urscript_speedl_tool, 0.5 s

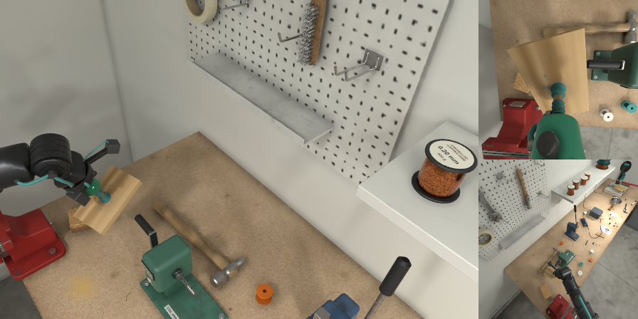R -273 694 615, 27 91 30, 82 -5 -57, 0. Camera 888, 2 68 73, 100 -3 0

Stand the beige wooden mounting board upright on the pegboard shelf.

speedl(in_tool([0.185, 0.074, -0.121, -0.11, 0.63, 0.11]), a=5)
rq_move(255)
